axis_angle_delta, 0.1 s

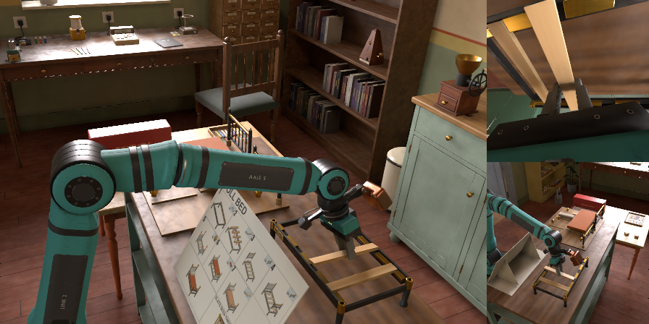R 774 -246 100, 25 -23 -94, 14 97 -20, 25. Base. Camera 13 -867 889, 49 72 -49, 83 -55 3

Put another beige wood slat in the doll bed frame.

position: 0.4 -0.1 -0.7; rotation: -0.01 -1.00 0.00 1.5; gripper: 0.0
base: 0.0 0.0 0.0
